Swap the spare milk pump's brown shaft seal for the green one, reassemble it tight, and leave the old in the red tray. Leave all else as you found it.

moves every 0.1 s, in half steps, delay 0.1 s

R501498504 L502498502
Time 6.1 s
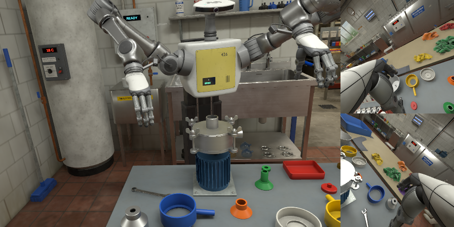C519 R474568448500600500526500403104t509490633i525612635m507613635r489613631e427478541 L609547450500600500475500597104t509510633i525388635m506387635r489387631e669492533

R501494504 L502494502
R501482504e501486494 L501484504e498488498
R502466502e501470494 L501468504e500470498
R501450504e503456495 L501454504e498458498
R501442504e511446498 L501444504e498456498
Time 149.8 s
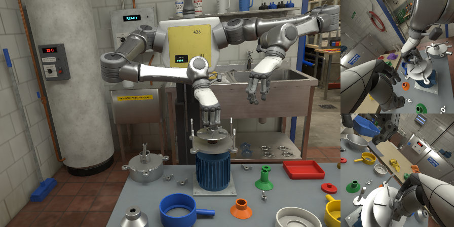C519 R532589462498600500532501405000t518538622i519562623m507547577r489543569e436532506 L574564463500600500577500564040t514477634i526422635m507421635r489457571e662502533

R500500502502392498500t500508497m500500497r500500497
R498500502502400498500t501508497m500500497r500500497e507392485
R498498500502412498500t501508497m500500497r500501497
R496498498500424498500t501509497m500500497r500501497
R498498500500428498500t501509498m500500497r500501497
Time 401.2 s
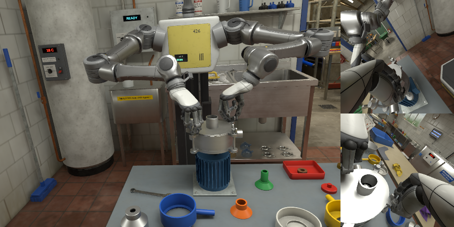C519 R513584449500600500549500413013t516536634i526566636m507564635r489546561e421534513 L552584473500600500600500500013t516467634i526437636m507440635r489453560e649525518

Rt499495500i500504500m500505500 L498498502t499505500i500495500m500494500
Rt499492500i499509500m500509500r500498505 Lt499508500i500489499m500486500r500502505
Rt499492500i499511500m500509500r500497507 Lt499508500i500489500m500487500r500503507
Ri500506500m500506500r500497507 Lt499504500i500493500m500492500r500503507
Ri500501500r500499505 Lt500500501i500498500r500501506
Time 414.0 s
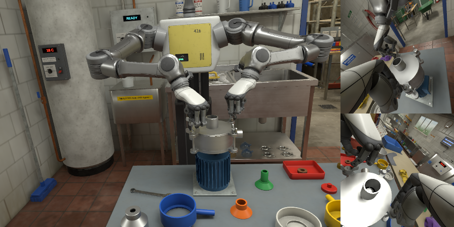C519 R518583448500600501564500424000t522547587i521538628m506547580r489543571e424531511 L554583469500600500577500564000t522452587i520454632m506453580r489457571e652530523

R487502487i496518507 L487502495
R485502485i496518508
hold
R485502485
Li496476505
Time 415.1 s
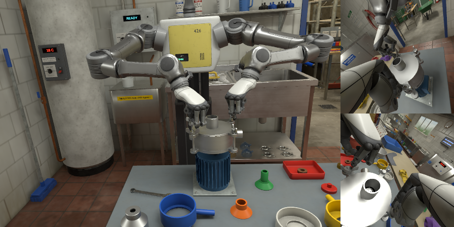C519 R518582448500600500564500424000t522548587i521540629m506547580r489543571e423531511 L555583470500600500577500564000t522453587i519451634m506453580r489457571e653530524

R492502523 L512500517i496478503
R494492517 L508492517i497481502
R495484511i498511503 L501482508i497487501
R497468508i499502501 L496466498i498492500
R495458515i500499500 L493456487i499496500
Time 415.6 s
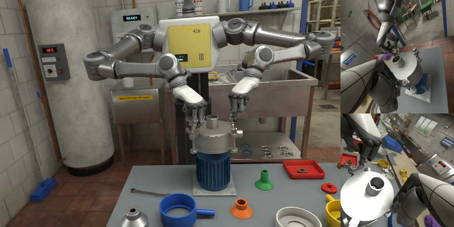C519 R517582451500600500564500423000t522548587i518556635m506547580r489543571e421531512 L558582471500600500577500564000t522452587i516430638m506453580r489457571e656528527

R493456533i501495499 L491458465i500501500
R491462551 L490466443i501511498
R487472574i501496499 L488478421i502513498
R483484590e462494522 L485492409i502512498
R483498598 L486514419i501507498
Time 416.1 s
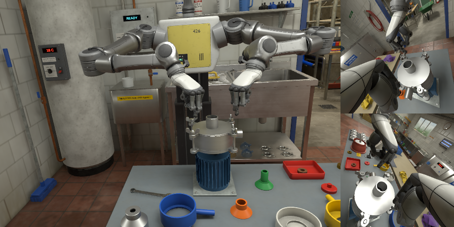C519 R515572461500600500564500423000t522548587i519553635m506547580r489543571e416527514 L556573460500600500577500564000t522452587i517438637m506453580r489457571e652523521

R483512592 L488528441i501507498
R487526574 L495536468
R493536549 L499534488i500499500
R496538526 L500528498i500499500
R499534512 L498518502
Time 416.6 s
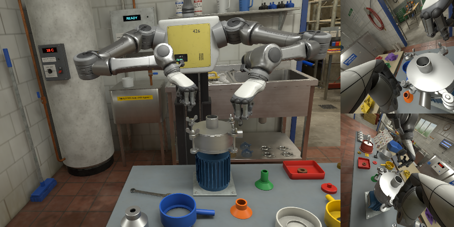C519 R512576481500600500564500423000t522548587i519551634m506547580r489543571e409532520 L554580446500600501577500564000t522452587i519449634m506453580r489457571e645527515

R498524504
R498514502 Li500498501
R498506502 L500498502
hold
hold
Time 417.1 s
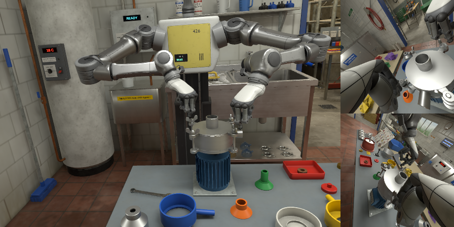C519 R512582482500600500564500423000t522548587i519551634m506547580r489543571e408536522 L554582446500600500577500564000t522453587i519450634m506453580r489457571e645529515

hold
hold
R512498503 L497498490
R526498503 L492498477
R537500490 L477498470
R536500474 L463500475
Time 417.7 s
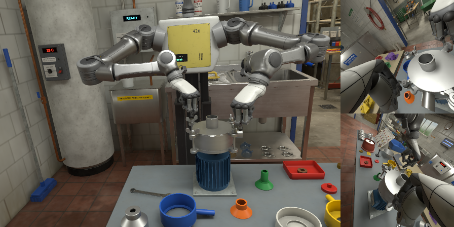C519 R515582482500600500564500423000t522548587i519551634m506547580r489543571e411537520 L553582442500600500577500564000t522452587i519449634m506453580r489457571e643529514

R518498460 L453498494e463502471
R495496452i499504501 L449498517i499496501e472506481
R468498459i499505502 L462498542
R452498476i499504501 L481498556i499496501
R444498503i499502501e456486524 L509498555
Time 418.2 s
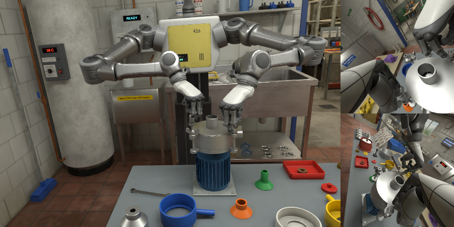C519 R516582472500600501564501424000t522548587i519551634m506547580r489543571e415535517 L544582445500600500577500564000t522452587i519449634m506453580r489457571e637530509

R451498529i499500500 L532498545i499496501
R471498549i500497499 L550498517
R497498557i500498499 L551498491i499500500
R527500548i500496499 L539498466i499499500
R545500530i500499500 L519498450i500499500
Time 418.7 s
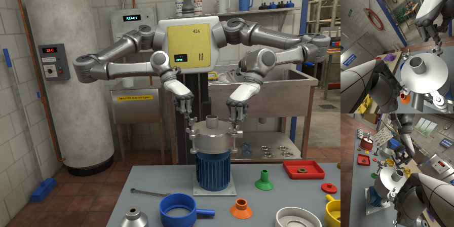C519 R509582480500600500564500423000t522548587i518552635m506547580r489543571e406535523 L552582450500600500577500564000t522452587i518447635m506453580r489457571e645529515

R555500505 L491498447i499499500
R550500479i500501500 L468498457
R530500459 L450500483i499496501
R505498449i499503501 L447498509
R476498454i499506502 L457498536
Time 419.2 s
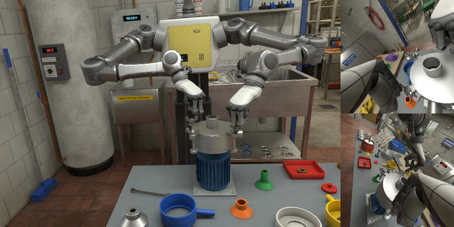C519 R519583477500600501564501424000t522547587i519548633m506547580r489543571e416537517 L548583440500600501577500564000t522453587i519452633m506453580r489457571e638529510

R455498472i499503501e471482513 L475496555i499495502
R443496497i499504501 L503498558i499495502
R448496525i499504501 L527498550i499495501
R466498545 L544498524i499500500
R489500555i499503501 L552498497i500504499
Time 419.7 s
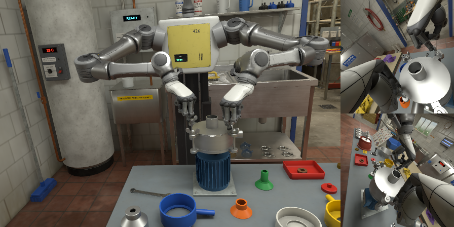C519 R509582474500600500564500423000t522547587i518553635m506547580r489543571e409534521 L547583451500600500577500564000t522452587i517440637m506453580r489457571e642531513

R519500548 L543500470i501509497
R542500536i499500500 L531498447i501506498e489484485
R555500509i500498499 L501500446e469488469
R555500485i500498499 L475498454i499496502e456498462
R537500462i500499500 L454500476i499495502
